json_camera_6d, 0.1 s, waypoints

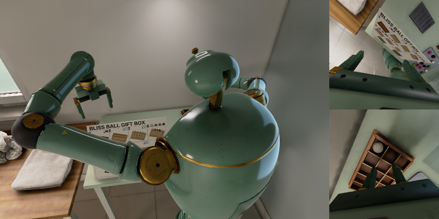R 333 -22 1339, 3 79 62, 81 34 -48, 42. L -287 2 769, 3 79 61, 81 -38 44, 110. Base. Camera 891, -3 -79 -61
{"right": {"position": [0.333, -0.022, 1.339], "rotation": [0.590, -0.514, 0.623, 0.807, 0.342, -0.482], "gripper": 0.042}, "left": {"position": [-0.287, 0.002, 0.769], "rotation": [-0.579, -0.481, 0.658, 0.814, -0.376, 0.443], "gripper": 0.110}, "base": [0.000, 0.000, 0.000]}

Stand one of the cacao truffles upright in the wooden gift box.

{"right": {"position": [0.299, 0.020, 1.285], "rotation": [0.590, -0.509, 0.627, 0.807, 0.335, -0.487], "gripper": 0.042}, "left": {"position": [-0.287, 0.002, 0.769], "rotation": [-0.580, -0.478, 0.660, 0.814, -0.375, 0.444], "gripper": 0.110}, "base": [0.000, 0.000, -0.001]}
